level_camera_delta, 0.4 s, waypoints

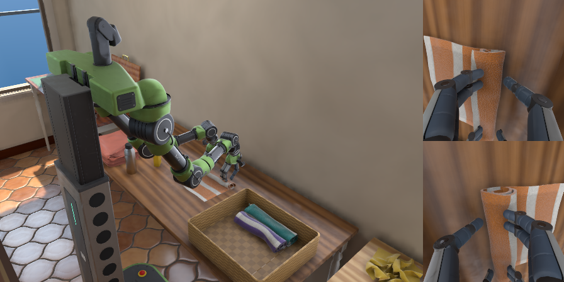R 101 1082 1558, -22 96 -19, -73 -29 -62, 34, tips 0 -26 145, 12 25 147, -12 25 147. L -3 1083 1674, -22 96 -19, 73 28 62, 34, tips 0 26 146, 12 -25 147, -12 -25 147. Base. Camera 1920, 0 48 88, 100 -1 0

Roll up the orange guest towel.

R500513500500500500499t500500500i500500500m500501500 L500513500500500501499t500500500i500499500m500500500 B500500500
